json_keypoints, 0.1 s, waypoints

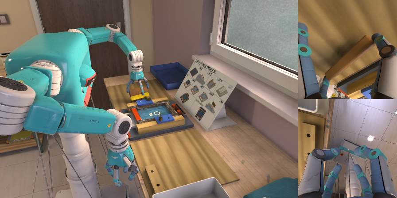R 272 -440 122, 0 0 -100, -94 34 0, 40, tips 0 -27 123, 27 0 123, 0 27 123, -27 0 123. L 367 295 81, 0 1 -100, 96 29 0, 118, tips 0 67 123, 90 0 113, 0 -65 123, -90 0 113. Base. Camera 321 -985 703, 8 87 -48, 99 -11 -3
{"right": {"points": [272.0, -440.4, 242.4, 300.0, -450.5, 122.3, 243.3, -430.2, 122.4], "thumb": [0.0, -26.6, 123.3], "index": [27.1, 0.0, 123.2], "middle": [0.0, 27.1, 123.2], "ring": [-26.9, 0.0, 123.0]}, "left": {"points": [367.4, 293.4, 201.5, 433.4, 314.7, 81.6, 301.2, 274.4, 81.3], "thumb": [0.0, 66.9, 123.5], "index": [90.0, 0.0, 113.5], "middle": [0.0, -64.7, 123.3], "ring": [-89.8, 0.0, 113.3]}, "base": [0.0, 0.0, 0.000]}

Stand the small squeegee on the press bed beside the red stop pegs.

{"right": {"points": [271.8, -441.4, 242.1, 299.8, -451.2, 121.9, 242.6, -431.3, 122.3], "thumb": [0.0, -26.4, 122.5], "middle": [0.0, 27.0, 123.3], "ring": [-27.2, 0.0, 123.3]}, "left": {"points": [374.6, 281.4, 217.6, 434.1, 297.9, 97.8, 314.1, 270.6, 97.6], "thumb": [0.0, 62.9, 124.4], "index": [88.3, 0.0, 114.1], "middle": [0.0, -58.8, 124.2], "ring": [-89.7, 0.0, 113.4]}, "base": [0.1, 0.0, 0.000]}
